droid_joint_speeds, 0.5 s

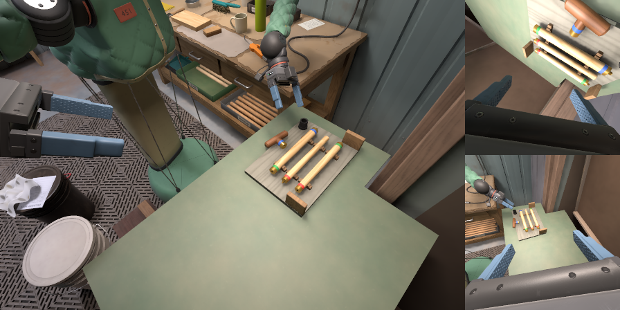R joints 50 95 -35 118 -54 54 -51, 637 -475 544, 50 64 -59, 86 -44 25, 110. L joints 74 48 -94 123 30 -41 -91, 723 32 215, 59 -57 -58, 33 82 -46, 110. Torso joints 753. Camera 909 -563 752, -37 48 -80, 85 51 -9

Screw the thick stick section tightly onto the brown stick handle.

[0.00, 0.00, 0.00, 0.00, 0.00, 0.00, 0.00, 0.00, 0.28, -0.18, -0.34, 0.02, 0.19, -0.22, -0.10, 0.00, -0.001]
